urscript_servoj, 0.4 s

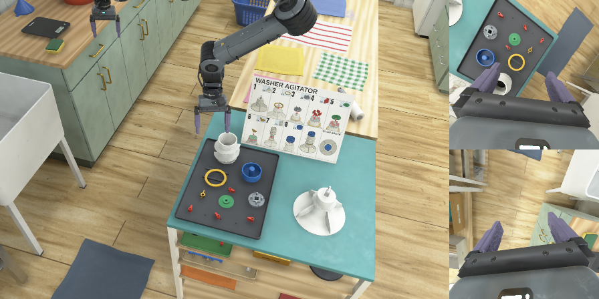R joints 15 -5 -1 88 18 -98 87, 529 -203 274, 8 13 -99, 97 -23 4, 94. L joints 44 86 -85 115 -55 -41 10, 291 525 279, 12 36 -93, 97 -24 4, 94. Torso joints 771. Base. Camera 638 1391 1238, -28 -60 -75, -93 37 4
servoj([0.2603, -0.0869, -0.0197, 1.5280, 0.3174, -1.7170, 1.5270]) # right
rq_move(0) # right
servoj([0.7658, 1.5079, -1.4769, 2.0138, -0.9588, -0.7120, 0.1759]) # left
rq_move(0) # left
set_torso([0.771])
set_base([0.000, 0.000, 0.0000])

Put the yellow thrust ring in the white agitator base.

servoj([0.7566, 1.5249, -1.4779, 2.0171, -0.9774, -0.6931, 0.1620]) # left
set_base([0.000, 0.000, -0.0003])
